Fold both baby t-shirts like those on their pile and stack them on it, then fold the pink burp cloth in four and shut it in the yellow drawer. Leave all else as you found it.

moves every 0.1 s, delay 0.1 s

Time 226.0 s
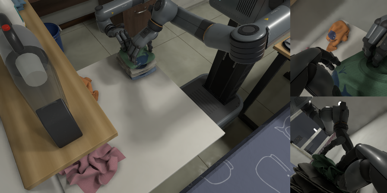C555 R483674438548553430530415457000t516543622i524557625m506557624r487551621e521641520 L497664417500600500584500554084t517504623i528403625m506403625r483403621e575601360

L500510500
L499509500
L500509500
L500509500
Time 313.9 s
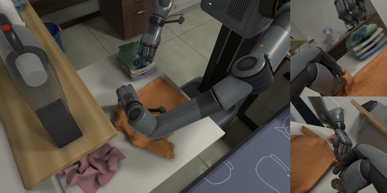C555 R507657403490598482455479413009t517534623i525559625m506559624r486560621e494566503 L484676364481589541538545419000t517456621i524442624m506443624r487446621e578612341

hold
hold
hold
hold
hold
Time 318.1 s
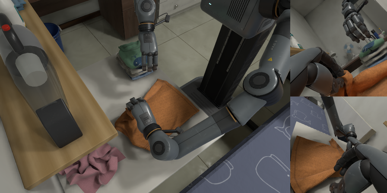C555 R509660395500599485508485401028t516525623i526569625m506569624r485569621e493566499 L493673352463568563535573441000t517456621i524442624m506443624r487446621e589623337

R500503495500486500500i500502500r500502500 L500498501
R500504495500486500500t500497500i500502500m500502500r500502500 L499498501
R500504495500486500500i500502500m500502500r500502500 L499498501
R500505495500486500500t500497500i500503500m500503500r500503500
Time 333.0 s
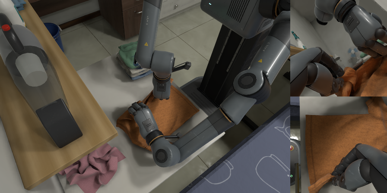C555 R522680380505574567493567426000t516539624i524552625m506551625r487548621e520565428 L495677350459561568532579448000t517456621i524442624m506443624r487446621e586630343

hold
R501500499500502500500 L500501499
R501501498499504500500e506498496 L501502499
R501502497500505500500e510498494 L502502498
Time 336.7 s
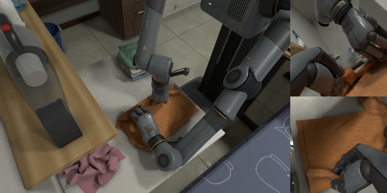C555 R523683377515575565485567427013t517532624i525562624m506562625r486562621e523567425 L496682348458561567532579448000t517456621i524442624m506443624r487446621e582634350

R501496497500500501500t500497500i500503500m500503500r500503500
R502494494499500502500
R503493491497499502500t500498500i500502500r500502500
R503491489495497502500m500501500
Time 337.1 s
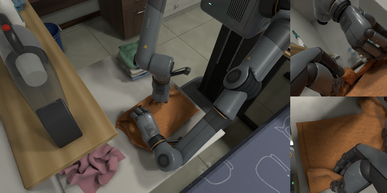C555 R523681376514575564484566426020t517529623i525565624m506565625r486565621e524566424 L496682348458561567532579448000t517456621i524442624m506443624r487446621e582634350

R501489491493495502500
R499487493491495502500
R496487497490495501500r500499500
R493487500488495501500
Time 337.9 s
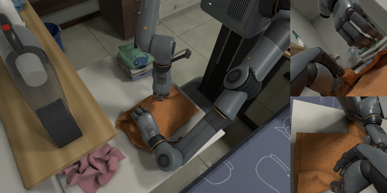C555 R520671372502592539494539408019t517530623i525565624m506565625r486564621e518553436 L496682348458561567532579448000t517456621i524442624m506443624r487446621e582634350

R489487508483494500500t500500501i500499500m500498500r500499500
R489488509483494499500t500501500m500499500
R490491508487496499500t501507498i500496499m500497499
Rt500499500i500500501m500501500
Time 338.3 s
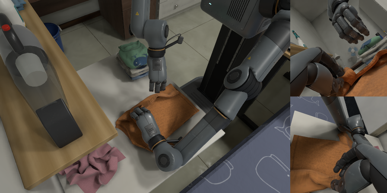C555 R515665375499599514502514401015t517532623i525564624m506563624r486563621e507551453 L496682348458561567532579448000t517456621i524442624m506443624r487446621e582634350

R499500500499500500500t500504499i500499500m500499500 L501502500
Rt501507498i500497499m500498500
Rt500498501i500499500m500500501
R498503498500497500500i500501500m500501500r500498500
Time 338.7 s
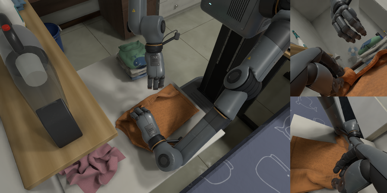C555 R514664376499600508503508400008t517537622i525562624m506562624r486563621e504552457 L496682348458561567532579448000t517456621i524442624m506443624r487446621e582634350

R496508497498491500500t500499501i500499500m500499500
R494513496497486499500t500500501i500499501m500498500
R492516497497484499500t500501500i500501500m500499500r500498500
R492517496497484499500t500507498i500497499m500498499r500497500
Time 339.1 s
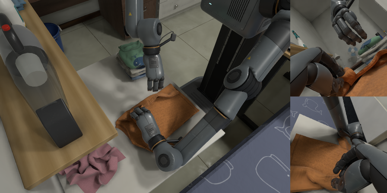C555 R513668375498600506515506401009t517536623i525561624m506561624r486561621e497560461 L496682348458561567532579448000t517456621i524442624m506443624r487446621e582634350

R493518496496484499500t499501500i500496500m500497500
R493519497497485499500t500503499i500498500m500499500r500497500
R493519498498488499500t500498501i500501501
R496519497499490499500t500502501i500496501m500496501r500495500
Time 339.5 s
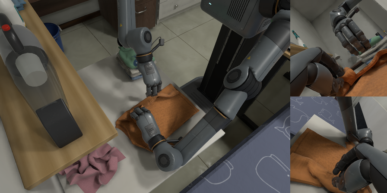C555 R509675374498600501538502408004t517538623i525558624m506559624r486558621e490579467 L496682348458562567532579448000t517456621i524442624m506443624r487446621e582634350

R498518497499492499500i500496500m500496500
R498517498499493500500t500504500i499493499m500495500r500496500
R499515499500495500500t500505500i499493500m500494500r500495500
R499514499500497500500t500505500r500495500
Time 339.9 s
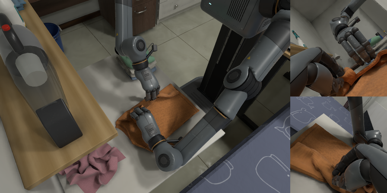C555 R508683374499600500550500413000t517540624i524554625m506555625r487553621e488590468 L496682348458561567532579448000t517456621i524442624m506443624r487446621e582634350

R500512499500498500500t500506500i500495499m500495500
R499508499t501507498m500498499r500498500
R500504499t502515495i499491497m500495498
Rt503521491i499487495m500494496
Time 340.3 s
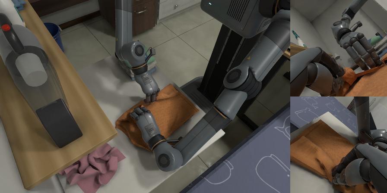C555 R508687374499600500553500415000t516542625i524552625m506550625r487548621e489594467 L497682348458561567532579448000t517456621i524442624m506443624r487446621e582634350

Rt503521492i499486495
Rm500494497
hold
R499502499
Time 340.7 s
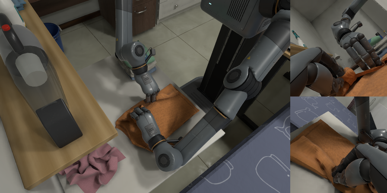C555 R508688374499600500553500415000t516544624i524552625m506550624r487548621e489594467 L497682348458561567532579448000t517456621i524442624m506443624r487446621e582634350

R499504499
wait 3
Lt501493497i499508498
Lt500501500i500503499m500500499r500497500
Lt500509502i500498500m500497500r499493500
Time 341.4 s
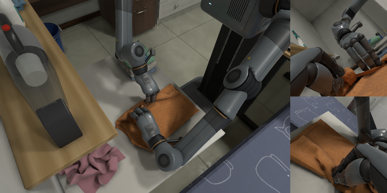C555 R508688374499600499553500415000t516544624i524551625m506550625r487548621e489595467 L497682348458561567532579448000t517456621i524443624m506443624r487446621e582634350

Lt500511503i500496501m500496501e500496497
Lt500510502
L500501500t500505501r500498500
Lt500504500i500497500m500497500r500497500
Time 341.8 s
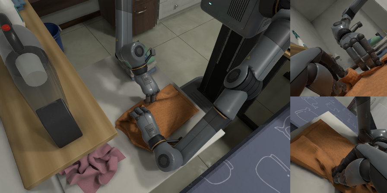C555 R508688374499600500553500415000t516544624i524551625m506550625r487548621e489595467 L497682348459561567532579448011t517467624i525439625m506440625r486440621e582633349

L500500500t500502500
Lr500498500
hold
L500500499t500503500i500498500m500497500r500497500
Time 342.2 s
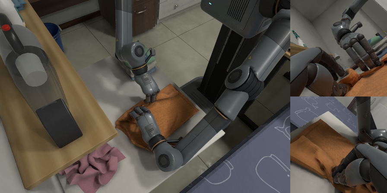C555 R508688374499600500553500415000t516544624i524551625m506550625r487548621e489595467 L497682348459561567532579448016t517469624i525437625m506437624r486437621e582632348

hold
Lt500502500m500498500
L500500499
L501499499t500501500i500498500m500499500r500499500
L502499498i500499500
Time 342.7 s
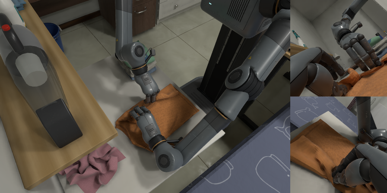C555 R508688374499600500553500415000t516544624i524551625m506550625r487548621e489595467 L497682348459561567532579448021t517472624i525435625m506434624r486434621e582632348

L504499495499501500500t500502500i500498500m500498500r500498500
L506500492499501499500t500501500i500499500m500499500r500499500
L509500490499500499500t500502500i500498500m500499500r500499500
L510499488498500499500t500501500i500499500
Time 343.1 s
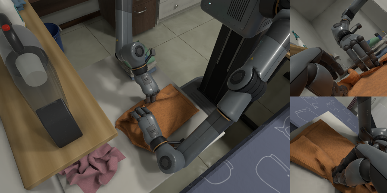C555 R508688374499600500553500415000t516544624i524551625m506550625r487548621e489595467 L499681346459562567532578447024t517473624i525433625m506433624r486432621e583631346

L509497487497500498500
L508496490496500497500t500499500i500502500m500501500r500501500
L507493491494499496500
L506489491491498494500r500502500
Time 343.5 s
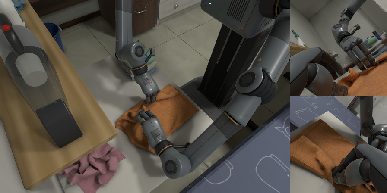C555 R508688373499600500553500415000t516544624i524551625m506550625r487548621e489595467 L502681341461565565534576444025t517474624i525432625m506432624r486432621e588625339

L506485491489497493500t500498500i500502500r500502500
L506483492487497492500t501493499i500504499m500502500r500504500
L505482493486497490500t500497500i500503500m500503500
L505481494486497489500t500497500i500503500m500501500r500505500
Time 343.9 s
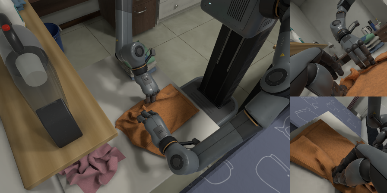C555 R508688373499600500553500415000t516544624i524551625m506550625r487548621e489595467 L506675337466579551544561434020t517471623i525436625m506434624r486435621e596609329

L505481494486497490500t500502500i500500501r500501500
L504481494486497490500t500499500i500501500m500502500r500502500
L502487496490497493500t500494498i500504498
L501495498496499497500t500498500i500503499m500503500
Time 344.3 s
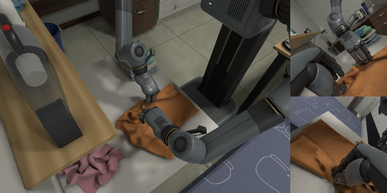C555 R508688374499600500553500415000t516544624i524551625m506550625r487548621e489595467 L508668334475591533554542427017t517470623i525437625m506435624r486438621e602592325

Lt500498500i500502500m500501500
Lt500504501i500497501
L499500500t500500501i500499500m500501500
Lt501493498i500504499m500503499
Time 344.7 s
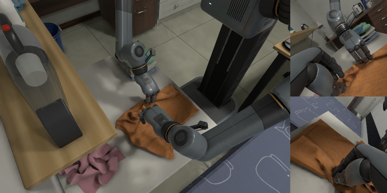C555 R508688373499600500553500415000t516544624i524551625m506550625r487548621e489595467 L508666333479594527557534425011t517467623i525440624m506438624r486440621e603590325

Lt500499500i500501500m500502500
L498500500t500496499i500502500m500501500
Lt499504501i500498501
Lt500502501
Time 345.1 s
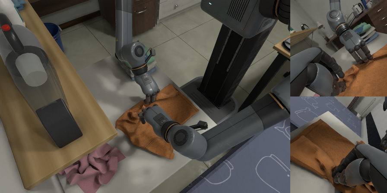C555 R508688373499600500553500415000t516544624i524551625m506550625r487548621e489595467 L508666333479594527557534425007t517464623i525441624m506440624r486440621e602590325

L500501500
hold
L498501503499501499500t500503500i500497500m500497500r500498500
L492500512494503495500
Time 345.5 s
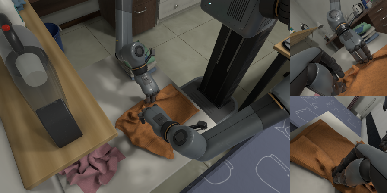C555 R508688373499600500553500415000t516544624i524551625m506550625r487548621e489595467 L508666333479594527557534425010t517466624i525440625m506440624r486440621e602590325

L486500520490505493500t500503500i500497500m500497500r500497500
L484501523489505492500t500503500i500497500m500497500r500496500
L485502522489505492500t500503500i500497500m500497500r500496500
L486502520489505493500t500504500i500496500m500496500r500496500
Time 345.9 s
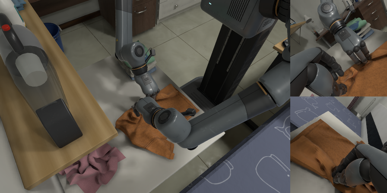C555 R508688374499600500553500415000t516544624i524551625m506550625r487548621e489595467 L503666341490598515555518418018t517470624i525436625m506436624r486435621e595585328

L487503519489505494500
L487505519490504494500t500504500i500497500m500496500r500497500
L488505518491504494500i500497500r500497500
L489506516491504495500t500504500i500497500m500497500r500497500e482501512
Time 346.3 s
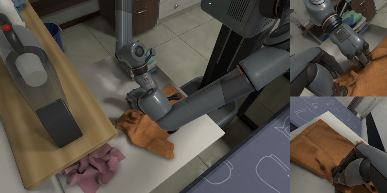C555 R508688373499600500553500415000t516544624i524551625m506550625r487548621e489595467 L498668349500600500550500413027t517475624i525432625m506431624r485431621e584581334

L491507513491503496500i500497500m500498500r500497500e486503510
L493507511493502496500t500503500i500497500m500497500r500497500
L495508509494501496500t500503500i500497500m500497500r500497500
L497510506494501497500
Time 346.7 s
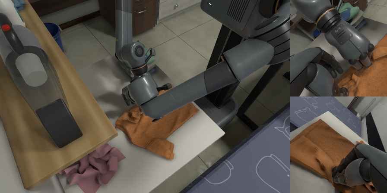C555 R508688373499600500553500415000t516544624i524551625m506550625r487548621e489595467 L494671354507599488546486412034t517478624i526428625m506428624r485428621e577581339

L498514503495501498500t500502500i500498500m500498500r500498500
L499519502496500498500e494513503
L500523502497500498500t500502500i500499500m500499500
L499521501498500499500
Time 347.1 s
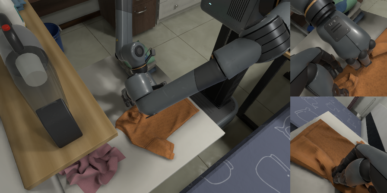C555 R508688373499600500553500415000t516544624i524551625m506550625r487548621e489595467 L494678355511598481545478413038t517480624i526426625m506426624r485425621e573583342

L500516500498500500500t500501500
L503509496
L507504491
L510501486
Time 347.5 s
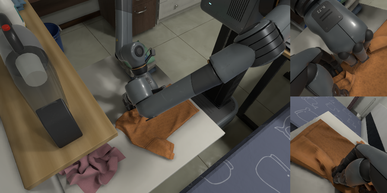C555 R508688374499600500553500415000t516544624i524551625m506550625r487548621e489595467 L494683354511597478545476414040t517481624i526425625m506425624r485425621e572587343

L513500483
L513500482
L512501483
L511501485500499499500
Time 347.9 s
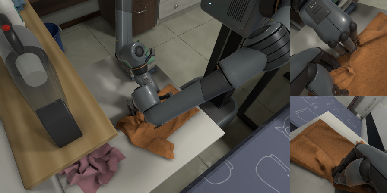C555 R508688373499600500553500415000t516544624i524551625m506550625r487548621e489595467 L500683347511597478545476414040t517481624i526425625m506425624r485425621e576586339

L511501486500498499500e512502491
L511501486500497500500e513503490
L511502486e513502491
L510502487500498500500
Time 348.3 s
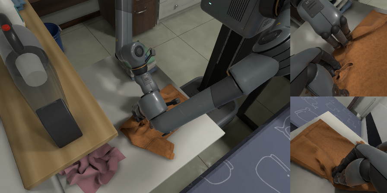C555 R508688373499600500553500415000t516544624i524551625m506550625r487548621e489595467 L505684341511597479547476415040t517481624i526425625m506425624r485425621e581587335

L510502488501498500500
L510502488501498500500
L509501488502498501500
L508501489
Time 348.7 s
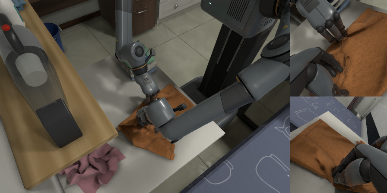C555 R508688373499600500553500415000t515544624i524551625m506550625r487548621e489595467 L509684336512597480550477416040t517481624i526425625m506425624r485425621e585587332

L508500490502499501500
L507496491502499501500
L506492491502498501500
L505488491503498501500
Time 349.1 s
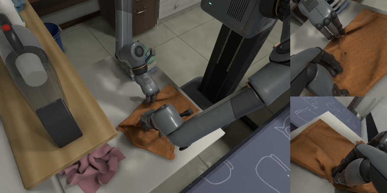C555 R508688373499600500553500415000t515544624i524551625m506550625r487548621e489595467 L513683332510598483552481417040t517481624i526425625m506425624r485425621e590587330

L505485493503499502500
L505482493503499502500
L504483494502498501500
L502491497
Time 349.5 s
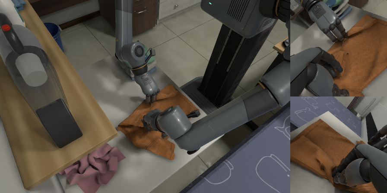C555 R508688373499600500553500415000t516544624i524551625m506550625r487548621e489595467 L514678329508599487554485417040t517481624i526425625m506425624r485425621e595585328

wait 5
L500501499
hold
hold
R500498500 L504495497501498501500
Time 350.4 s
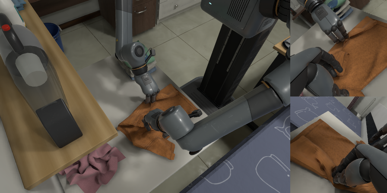C555 R508688373499600500553500415000t516544624i524551625m506550625r487548621e489595467 L515675328508599488555486418040t517481624i526425625m506425624r485425621e596584327

R499492501 L508489494502495502500t500499500i500501500r500501500
R499487501t503514495i499492497m500497498r500502500 L512485493503492502500m500501500
R499483501t502506498i500496499m500499499r500503500 L515484493503491502500t500498500i500502500m500502500r500501500
R498482501t501494499i501506500m500507500r499507500 L518485493502490502500t500496500i500503500m500501500r500501500
